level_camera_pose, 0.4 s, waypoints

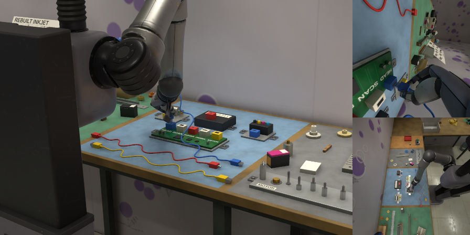R -38 544 1652, 42 70 58, -81 0 59, 6, tips 14 26 105, 13 53 105, 5 37 56, -8 35 50. Base. Camera 611, -1 32 95, 100 3 0
R491636663542570558419500559006t500500500i500500500m500500500r500500500 B500500500

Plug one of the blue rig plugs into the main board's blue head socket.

R490638663535580549419500558000t500505498i501494499r500500501
